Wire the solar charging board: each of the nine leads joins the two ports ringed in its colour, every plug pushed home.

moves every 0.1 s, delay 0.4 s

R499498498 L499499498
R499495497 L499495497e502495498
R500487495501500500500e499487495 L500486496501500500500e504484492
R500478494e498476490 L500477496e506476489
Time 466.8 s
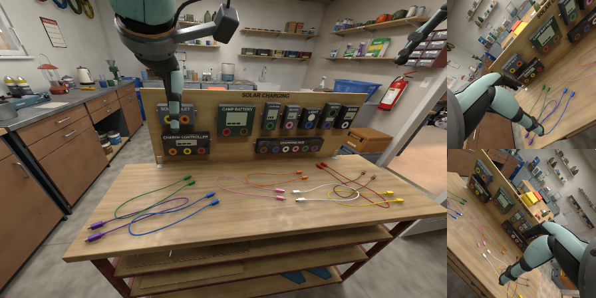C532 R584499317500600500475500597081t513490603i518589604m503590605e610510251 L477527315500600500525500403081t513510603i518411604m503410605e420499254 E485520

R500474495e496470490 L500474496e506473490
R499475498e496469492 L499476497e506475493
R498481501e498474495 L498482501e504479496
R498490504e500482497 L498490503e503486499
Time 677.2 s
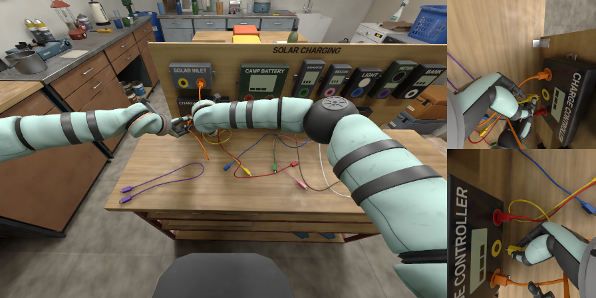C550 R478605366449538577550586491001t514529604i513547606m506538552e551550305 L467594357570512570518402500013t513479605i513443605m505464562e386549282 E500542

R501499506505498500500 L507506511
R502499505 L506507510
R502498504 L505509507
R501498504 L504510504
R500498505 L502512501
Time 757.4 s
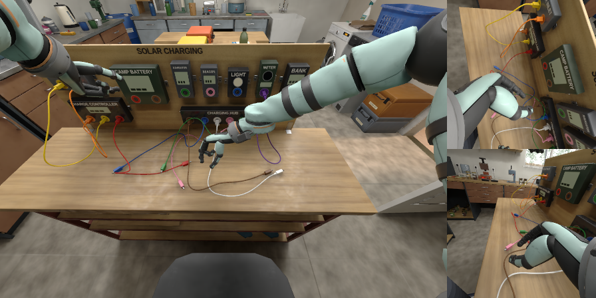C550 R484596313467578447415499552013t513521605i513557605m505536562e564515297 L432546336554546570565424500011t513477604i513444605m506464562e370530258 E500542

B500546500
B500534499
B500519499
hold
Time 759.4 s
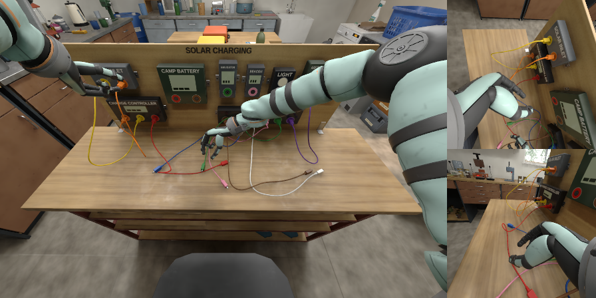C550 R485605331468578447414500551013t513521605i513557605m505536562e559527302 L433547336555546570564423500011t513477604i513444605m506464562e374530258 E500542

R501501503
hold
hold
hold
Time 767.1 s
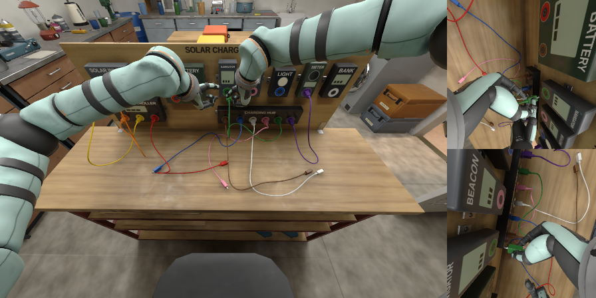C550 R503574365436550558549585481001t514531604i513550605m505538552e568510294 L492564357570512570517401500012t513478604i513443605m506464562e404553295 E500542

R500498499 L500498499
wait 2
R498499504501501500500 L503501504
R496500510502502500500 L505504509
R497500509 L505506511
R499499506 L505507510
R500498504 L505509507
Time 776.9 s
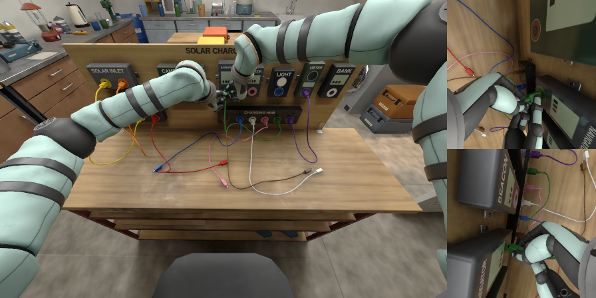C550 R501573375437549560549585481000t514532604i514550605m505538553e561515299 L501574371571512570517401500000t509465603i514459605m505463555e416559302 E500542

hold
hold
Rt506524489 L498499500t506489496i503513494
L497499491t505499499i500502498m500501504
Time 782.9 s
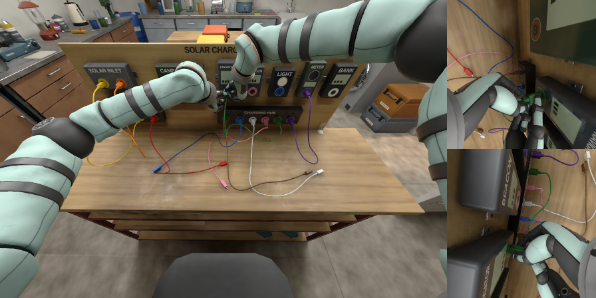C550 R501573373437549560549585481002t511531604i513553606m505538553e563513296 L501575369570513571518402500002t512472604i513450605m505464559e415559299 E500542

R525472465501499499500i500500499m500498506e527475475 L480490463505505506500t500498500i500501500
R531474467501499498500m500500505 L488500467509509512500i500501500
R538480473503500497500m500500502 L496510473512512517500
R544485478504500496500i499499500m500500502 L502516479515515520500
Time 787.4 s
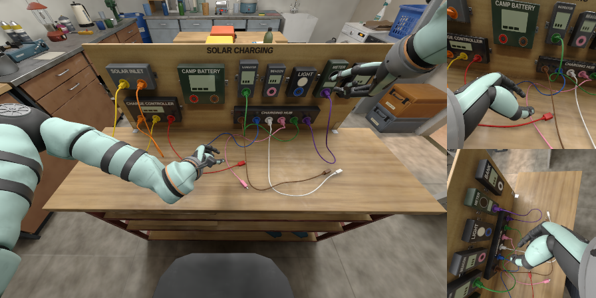C550 R566546336446546571564577499010t512524604i512556605m505537562e621512248 L495602324572561532541500409014t513479605i513442605m505464563e406549297 E500542

L517524507e531503513
L517522507e532501512
L513516505e526498508
L509510503e518496506
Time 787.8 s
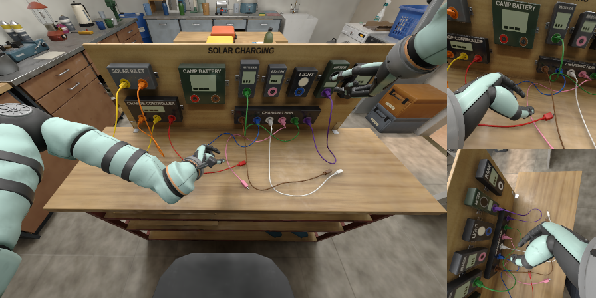C550 R567546336446545571564577499010t512524604i512556605m505537562e620512248 L495602324572562532541500409014t513479605i513442605m505464563e405549297 E500542

L504504501e512496503
L501501499
L499499499
hold
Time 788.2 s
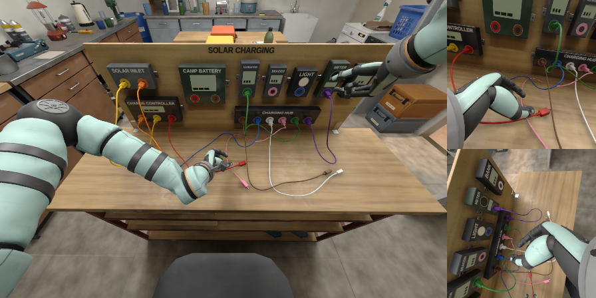C550 R567546336446546571564577499010t512524604i512556605m505537562e620512248 L503612327572561532541500409014t513479605i513442605m505464563e420549302 E500542

hold
L513509505500499500500
L526520511500498500500
L527522511
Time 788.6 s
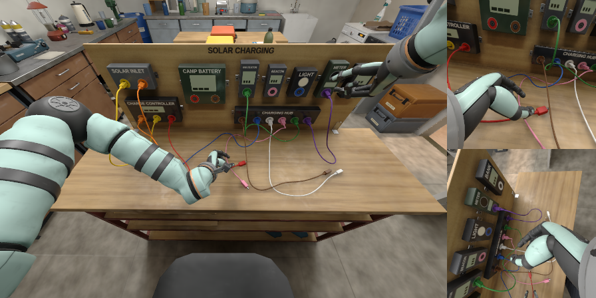C550 R567546336446545571564577499010t512524604i512556605m505537562e620512248 L503613327572561532541500409014t513479605i513442605m505464563e421548303 E500542

L520519509500499500500
L512515505
L506512502
L502507500
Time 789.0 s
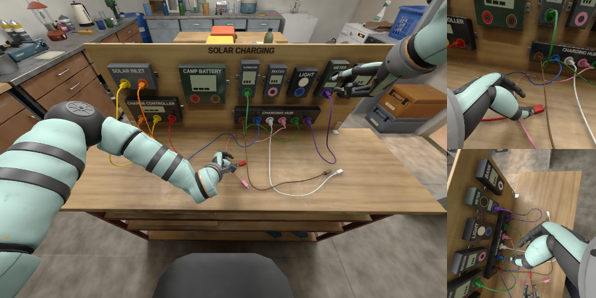C550 R567546336446546571564577499010t512524604i512556605m505537562e620512248 L509618330572562533542500409014t513479605i513442605m505464563e428553304 E500542

hold
Lt499499500
hold
Lt499497500i500502500
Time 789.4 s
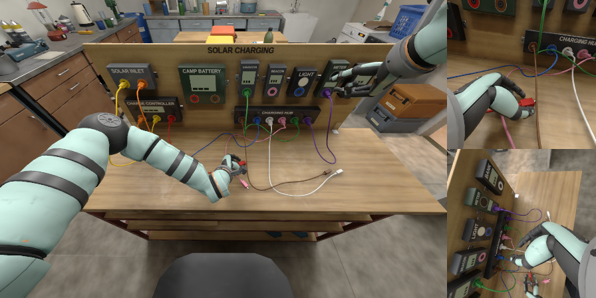C550 R567546336446546571564577499010t512524604i512556605m505537562e620512248 L516626333571562534543500410014t513479605i513442605m505464563e435559304 E500542

Lt499495500i500504500
Lt499495500
Lt499495500i500505500
Lt499495500i500505500
Lt499495500i500505500
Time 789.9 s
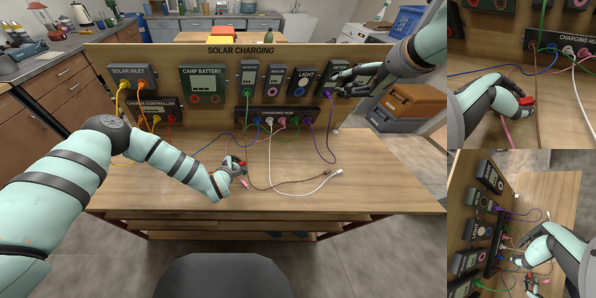C550 R567546336446545571564577499010t512524604i512556605m505537562e620512248 L516626333571562534543500410011t514478605i513444605m505464563e435560304 E500542

Lt499499500i500502500
Lt500489496i501510496m500500499
Lt501480492i503519492m500500497
Lt502473487i505525487
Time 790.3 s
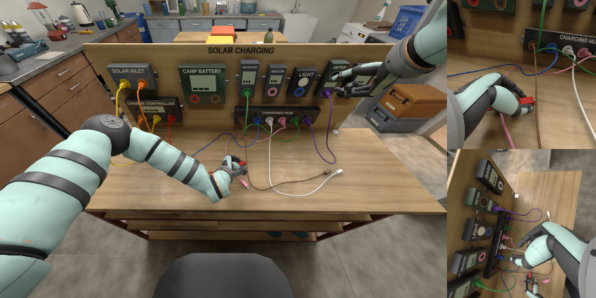C550 R567546336446546571564577499010t512524604i512556605m505537562e620512248 L516626333571562534543500410006t514474605i513447606m505463563e435560304 E500542

L498498498t501481492i503518492m500500497
L493492496t502480492i504520492m500500497
L487484494500500501500t500487496i502513496
L480478490497500507500t500489496i502511496m500500497
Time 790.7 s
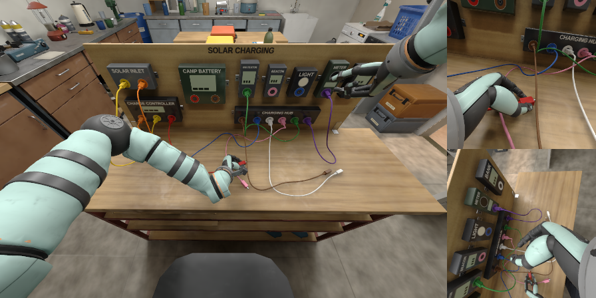C550 R567546336446546571564577499010t512524604i512556605m505537562e620512248 L516626333571562534543500410003t514472604i513449605m505463560e435560304 E500542

L475474487493500515500t500487496i502512496e499447500
L477466489491500520500t501485494i503515494m500500497e507431496
L483460492490499521500t501482493i503518493
L490464494491499518500t502479492i503520492m500500498
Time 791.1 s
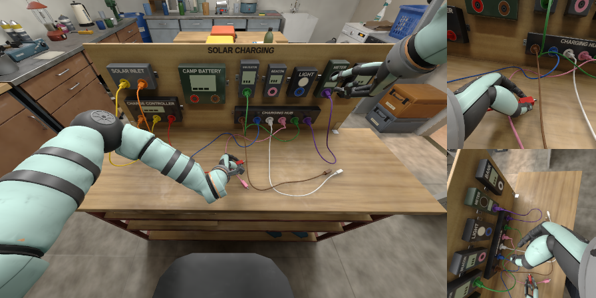C550 R567546336446546571564577499010t512524604i512556605m505537562e620512248 L512622331570563533543500410003t513472604i513449605m505463558e432557304 E500542

L495471495493500514500t503477491i504522490m500500498e520448484
L498476495494501512500t503475489i503525488m500499498e551425466
L497477497495500511500t506476489e582414440
L496481500497499507500t508476489e563443448
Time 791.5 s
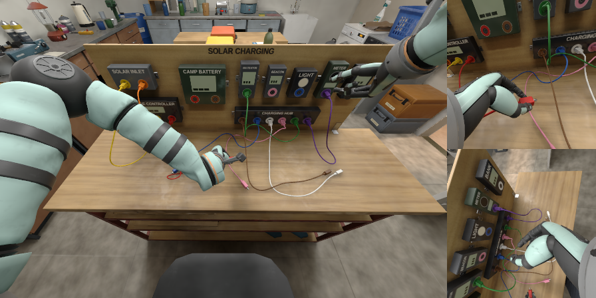C550 R567547336446545571564577499010t512524604i512556605m505537562e620512248 L502608327547585523543500410003t513472604i515449605m506463555e434527301 E500542

L497489500t509476489
L497496501500499501500t508478491i503521490
Lt505486495i501514495
L498500500t502489496i501510496
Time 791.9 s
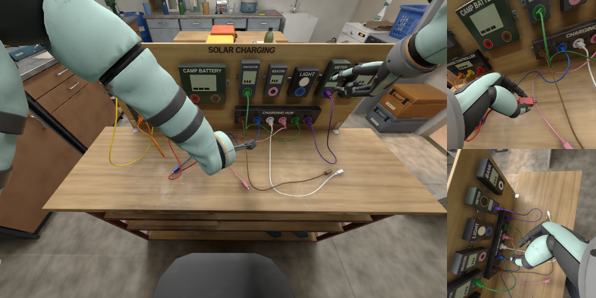C550 R567546336446546571564577499010t512524604i512556605m505537562e620512248 L501600325535592516542500409003t510471604i515449605m506462553e453502287 E500542

L500499498
hold
hold
L500498498
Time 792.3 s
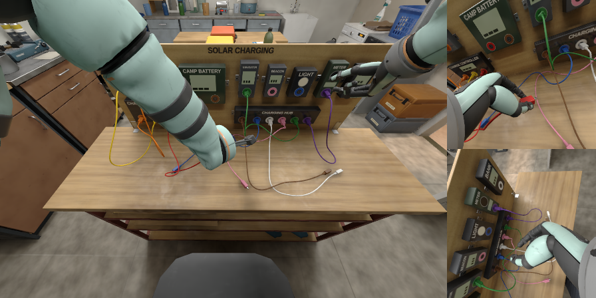C550 R566546337446546571564577499010t512524604i512556605m505537562e620512248 L500599326534593516543500410004t516472604i513449605m506462553e459497282 E500542

L500498498t499490497i502512496
hold
hold
hold
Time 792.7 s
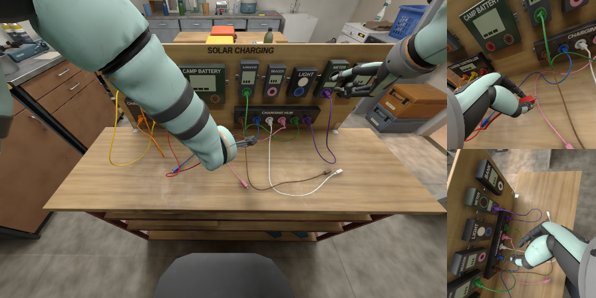C550 R567546336446545571564577499010t512524604i512556605m505537562e620512248 L500599326533593516543500410004t516471604i513448605m506462553e459497282 E500542

hold
Rt500498500i500501500 L489491507498491491500
R495499500 L480483515496482482500
R475505505500500504500 L476480517496479478500
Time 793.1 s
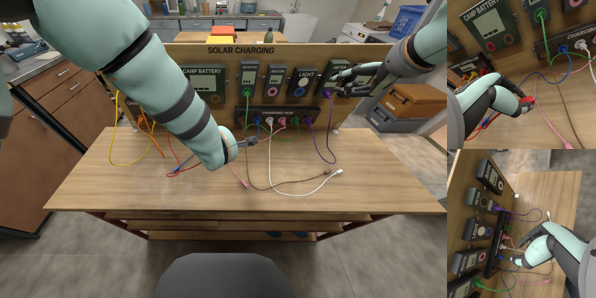C550 R567546336446546571564577499010t512524604i512556605m505537562e620512248 L501599326533593516543500410004t515472604i513449605m506462553e460496281 E500542

R456511510500500507500 L476480517496478478500t499488496i502513496
R448513512500500509500 L477480517496478479500t499489496i502512496
R448514512500500509500 L478480517496479479500t499488496i502513496
R449514511501500509500e473491534 L479480516496479478500t499489497i502512496
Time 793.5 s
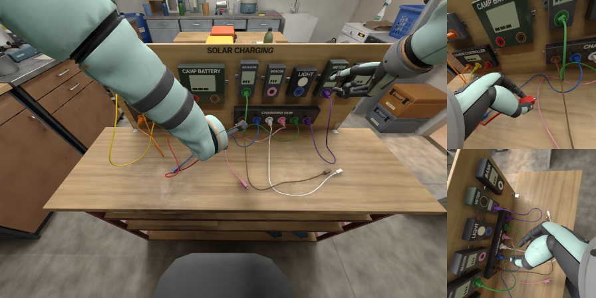C550 R564547337445545571563578499012t512522604i513557605m505537562e619511249 L496594330546587520557488419004t515472604i513449605m506462553e452495282 E500542

R448514511501500510500e471494534 L480480516496479479500t500486496i503514495e462506500
R447513511500500510500e470499535 L480481516496479479500t501484494i503517493e460512501
R447513512500499509500e469503535 L479481516495478479500t501489497i502512496e459516501
R447514512501499509500e467506534 L479481516495478479500
